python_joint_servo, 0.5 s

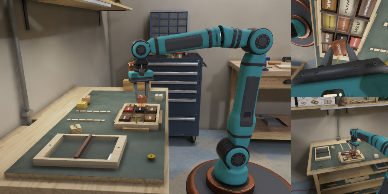R joints -9 -10 108 -1 83 78, 544 75 121, 0 -1 -100, 93 37 -1, 41. Base. Camera 443 1218 466, 7 -95 -29, -100 -7 -1
arm.servo_j([-0.158, -0.179, 1.881, -0.009, 1.442, 1.356])
arm.gripper.move(0.041)
base.move(0.000, 0.000, 0.000)

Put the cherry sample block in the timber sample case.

arm.servo_j([-0.273, -0.142, 1.892, 0.002, 1.391, 1.858])
arm.gripper.move(0.039)
